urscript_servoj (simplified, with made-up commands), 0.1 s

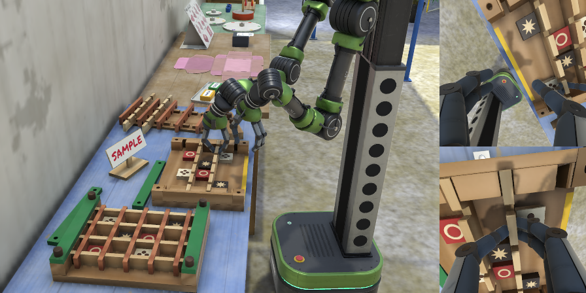R joints -49 38 61 -30 -78 -120, 533 240 66, -6 5 -100, -99 15 7, 6, tips 0 -12 144, 12 11 146, -12 11 146. L joints 35 8 126 43 -113 128, 439 391 170, 3 2 -100, 76 -64 1, 59, tips 0 39 146, 12 -38 147, -12 -38 147. Torso joints 630. Base. Camera 594 1813 914, -4 -88 -47, -100 4 1
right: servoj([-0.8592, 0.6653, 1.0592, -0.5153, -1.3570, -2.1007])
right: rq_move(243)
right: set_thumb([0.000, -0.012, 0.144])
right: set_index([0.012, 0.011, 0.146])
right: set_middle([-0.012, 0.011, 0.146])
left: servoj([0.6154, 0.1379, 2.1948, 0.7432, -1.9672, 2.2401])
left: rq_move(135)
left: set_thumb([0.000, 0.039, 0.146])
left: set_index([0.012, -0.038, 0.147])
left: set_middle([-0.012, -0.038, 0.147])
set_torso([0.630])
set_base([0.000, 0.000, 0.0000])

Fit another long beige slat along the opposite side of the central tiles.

right: servoj([-0.8576, 0.6614, 1.0569, -0.5152, -1.3495, -2.0983])
right: rq_move(255)
right: set_thumb([0.000, 0.015, 0.129])
right: set_index([0.012, -0.014, 0.133])
right: set_middle([-0.012, -0.015, 0.131])
left: rq_move(134)
left: set_index([0.012, -0.039, 0.147])
left: set_middle([-0.012, -0.039, 0.147])
set_base([0.000, 0.000, -0.0001])
